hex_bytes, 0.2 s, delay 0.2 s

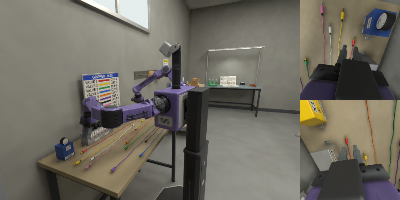R -106 412 1468, 13 98 18, 89 -3 -45, 22. L -405 413 847, -14 97 -22, -89 -3 46, 22. Base. Camera 521, 0 22 98, 100 2 0

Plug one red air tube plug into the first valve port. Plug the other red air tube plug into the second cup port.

8027E984D82381180BC417F583C8428048007F3C41800800800
